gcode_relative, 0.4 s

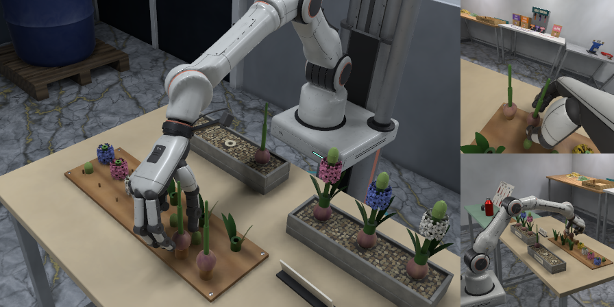R 812 242 73, -3 36 -93, 100 8 0, 46, tips 22 33 176, 33 101 178, 9 101 178, -14 57 93, -30 56 84. Base. Camera 1207 818 764, -55 -60 -58, -75 66 3

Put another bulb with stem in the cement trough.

G91 G1 X-0.5 Y0.1 Z-7.7 A0.1 B0.1 C0.0 S38.7
M100 (thumb) 0.0 2.3 0.0
M100 (index) 0.3 -3.9 0.0
M100 (middle) 0.0 -3.8 0.0
